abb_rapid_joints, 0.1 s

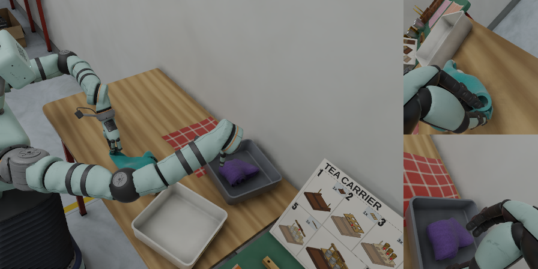R joints 98 84 -48 48 134 -101 -3, 636 -518 1002, 0 0 -100, 91 42 0, 52, tips 13 7 104, 18 72 105, 3 72 105. L joints 112 22 -67 97 106 -71 31, 412 -187 883, 0 0 -100, -1 100 0, 2, tips 13 -30 105, 18 -44 106, 3 -46 105. Torso joints 100. Base. Camera 49 -988 1784, 51 52 -68, 77 -63 10
T_ROB_R: MoveAbsJ [97.6,83.9,-47.7,47.6,134.0,-101.4,-3.1], vmax, fine, tool0;
T_ROB_R: g_MoveTo 52.2;
T_ROB_R: Set_thumb [12.8,7.1,104.5];
T_ROB_R: Set_index [17.6,71.9,105.4];
T_ROB_R: Set_middle [3.3,71.9,105.2];
T_ROB_L: MoveAbsJ [111.7,22.5,-67.0,97.5,106.3,-70.6,30.5], vmax, fine, tool0;
T_ROB_L: g_MoveTo 2.4;
T_ROB_L: Set_thumb [12.6,-30.1,105.1];
T_ROB_L: Set_index [17.9,-44.2,105.8];
T_ROB_L: Set_middle [3.2,-46.2,105.0];
Set_torso [100.0];
Set_base [0.0,0.0,0.0];

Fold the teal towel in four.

T_ROB_R: MoveAbsJ [97.6,83.8,-47.7,47.5,134.0,-101.4,-3.1], vmax, fine, tool0;
T_ROB_R: Set_thumb [13.0,6.5,104.5];
T_ROB_R: Set_index [17.6,72.4,105.4];
T_ROB_R: Set_middle [3.3,71.7,105.2];
T_ROB_L: MoveAbsJ [113.5,25.3,-63.4,97.5,111.1,-71.7,28.5], vmax, fine, tool0;
T_ROB_L: g_MoveTo 0.0;
T_ROB_L: Set_thumb [13.8,-45.3,99.4];
T_ROB_L: Set_index [16.9,-34.3,102.0];
T_ROB_L: Set_middle [3.4,-42.3,103.3];
Set_base [0.2,0.0,0.0];
